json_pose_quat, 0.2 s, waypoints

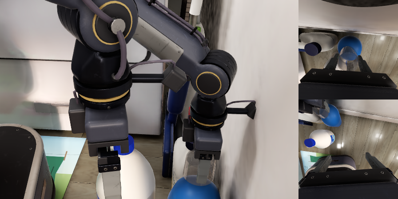R 416 -181 453, 0 0 -100, 0 -100 0, 110. L 604 -69 310, 0 1 -100, -24 -97 -1, 59. Camera 421 -491 765, 14 83 -54, 99 -16 0
{"right": {"position": [0.416, -0.181, 0.453], "rotation": [0.001, -1.000, 0.000, 0.001], "gripper": 0.110}, "left": {"position": [0.604, -0.069, 0.310], "rotation": [0.004, -0.993, 0.120, 0.002], "gripper": 0.059}}

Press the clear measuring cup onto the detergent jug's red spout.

{"left": {"position": [0.612, -0.037, 0.338], "rotation": [0.005, -0.993, 0.120, 0.003], "gripper": 0.056}}
